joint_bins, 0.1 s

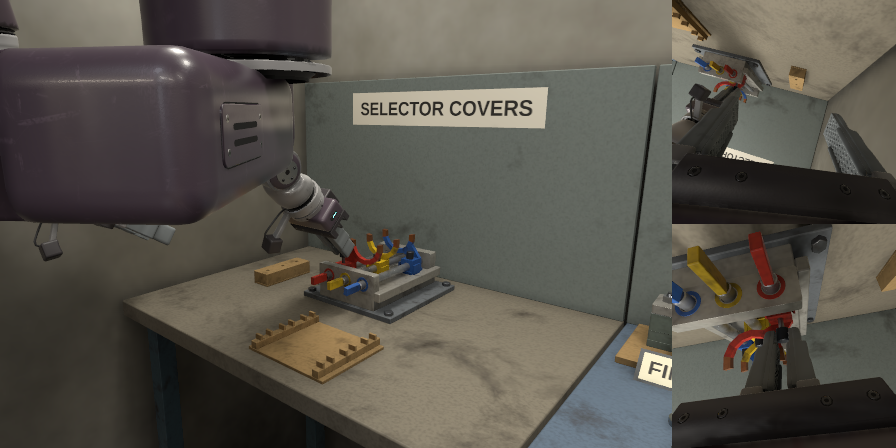R joints -10 63 25 81 54 -38 -11, 571 -211 99, 58 -40 -71, 58 81 1, 12. L joints 10 41 60 78 -61 -57 10, 471 92 145, 54 -66 -53, 72 69 -12, 94. Torso joints 854. Camera -311 -296 345, 97 10 -22, 11 -99 -1

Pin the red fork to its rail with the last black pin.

128 129 128 127 128 128 128 17 128 128 128 128 128 128 128 254 128
